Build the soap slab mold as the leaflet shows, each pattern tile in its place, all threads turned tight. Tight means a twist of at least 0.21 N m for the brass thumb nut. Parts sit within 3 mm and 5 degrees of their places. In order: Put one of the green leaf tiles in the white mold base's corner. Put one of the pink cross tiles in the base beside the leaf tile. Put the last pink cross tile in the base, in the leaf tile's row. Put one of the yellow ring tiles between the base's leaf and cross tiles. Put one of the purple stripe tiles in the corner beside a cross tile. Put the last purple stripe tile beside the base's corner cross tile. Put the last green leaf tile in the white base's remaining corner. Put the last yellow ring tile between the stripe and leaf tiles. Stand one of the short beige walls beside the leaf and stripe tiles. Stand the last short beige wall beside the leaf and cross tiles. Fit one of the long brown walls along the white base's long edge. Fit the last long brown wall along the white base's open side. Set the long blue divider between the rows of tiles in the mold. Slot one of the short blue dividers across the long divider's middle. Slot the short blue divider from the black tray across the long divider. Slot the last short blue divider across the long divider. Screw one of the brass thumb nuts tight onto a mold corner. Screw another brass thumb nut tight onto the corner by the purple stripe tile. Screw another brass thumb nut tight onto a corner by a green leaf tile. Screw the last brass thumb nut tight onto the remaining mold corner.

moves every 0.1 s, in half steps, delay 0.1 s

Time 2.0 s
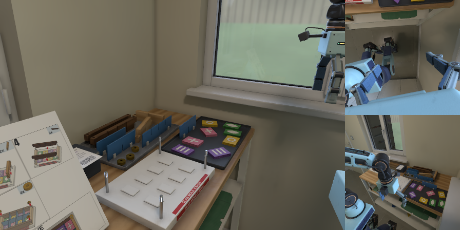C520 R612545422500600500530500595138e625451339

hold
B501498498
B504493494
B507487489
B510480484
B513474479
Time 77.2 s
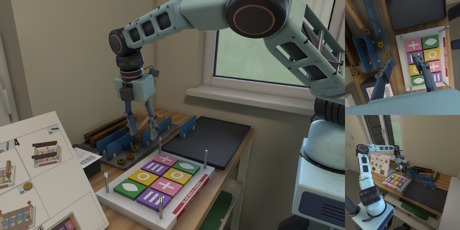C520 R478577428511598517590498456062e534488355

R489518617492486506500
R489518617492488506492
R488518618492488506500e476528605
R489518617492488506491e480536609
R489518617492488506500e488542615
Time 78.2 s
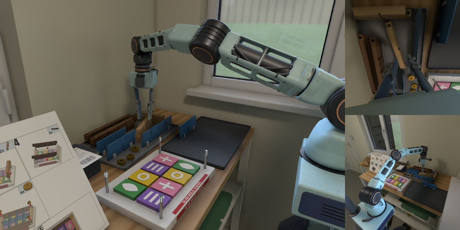C520 R472587491501600501598499478032e525509418

R496504526
hold
hold
hold
hold
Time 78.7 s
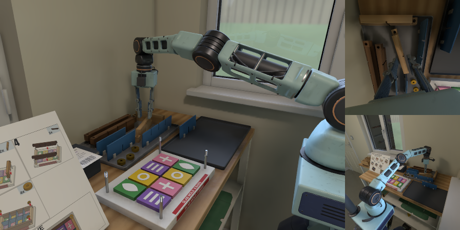C520 R472588496500600500598500480032e529516429

R497504500
R496510502
R495526503
R493538502
R496540502
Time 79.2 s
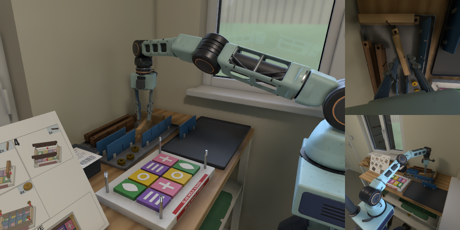C520 R471592497500600500598500480032e528518430

R499534501
R500528500
R500526497
R500516500
hold
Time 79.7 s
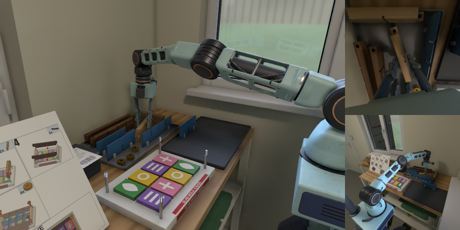C520 R470600497500600500598500480032e527521430

hold
R500500500500500500479
hold
hold
hold
hold
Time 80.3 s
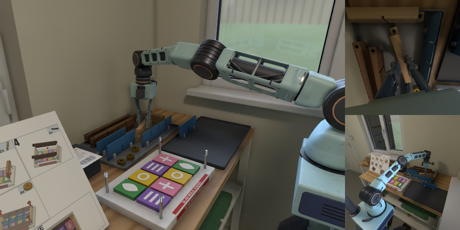C520 R470600497500600500598500480020e527522430

hold
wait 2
R500476500
R499446499
R500412494
R501396484500498500500
